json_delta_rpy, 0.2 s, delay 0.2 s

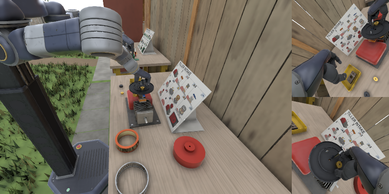R 501 -25 220, 0 -1 -100, 94 35 -1, 17, tips 15 24 124, 16 69 126, 6 44 69, -10 41 61, -22 40 55. L 458 310 323, 0 0 -100, -91 41 0, 22, tips 15 -21 124, 16 -72 125, 6 -43 74, -10 -40 66, -21 -40 59. Base. Camera 380 -688 606, 18 81 -56, 98 -20 1

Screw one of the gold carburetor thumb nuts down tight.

{"right": {"position": {"x": 1.0, "y": 0.1, "z": -0.2}, "rotation": {"roll": 0.1, "pitch": -0.1, "yaw": 9.8}, "grip": 0.11, "index": {"index_x": 0.2, "index_y": 5.2, "index_z": 0.4}}, "left": {"position": {"x": 0.2, "y": 0.4, "z": -0.2}, "grip": 0.22}}
